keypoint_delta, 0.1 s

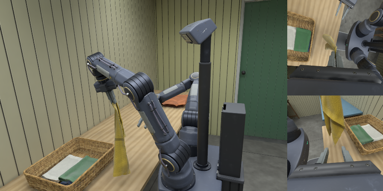R -37 551 1215, -47 53 -70, -83 0 56, 43. L -171 313 1009, 25 96 15, 94 -21 -28, 3. Base. Camera 1612, -1 28 96, 100 5 0

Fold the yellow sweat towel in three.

R503497500498500501499500502 L499495504508498499500501501 B500500500
